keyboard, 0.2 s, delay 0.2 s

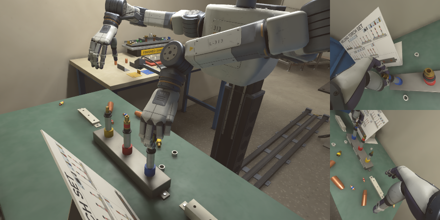R -208 271 868, 0 100 0, -32 0 -95, 96, tips 15 -12 123, 21 106 124, 4 106 125, -13 107 122, -28 104 102. L -9 351 475, 1 100 0, 39 0 92, 11, tips 15 -34 125, 24 -60 126, 6 -59 125, -10 -41 57, -21 -40 52. Base. Camera 502, 3 48 88, 100 -7 0

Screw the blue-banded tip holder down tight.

L> e14 x11 ring 0 -2 -1 little 0 -1 -1
